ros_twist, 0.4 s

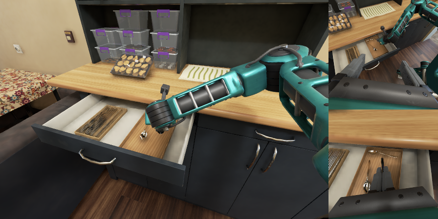R 532 -231 889, 68 -32 -66, -43 -90 0, 5. L 383 96 1194, 22 -75 -63, -97 -17 -14, 94. Camera 119 -40 1245, 74 -37 -57, -45 -89 0

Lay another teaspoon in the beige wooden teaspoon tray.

right_twist: {linear: {x: 0.023, y: 0.009, z: -0.035}, angular: {x: 0.00, y: 0.00, z: 0.01}}
right_gripper: {position: 0.000}
left_twist: {linear: {x: 0.000, y: 0.000, z: 0.000}, angular: {x: 0.00, y: 0.00, z: 0.00}}
left_gripper: {position: 0.094}
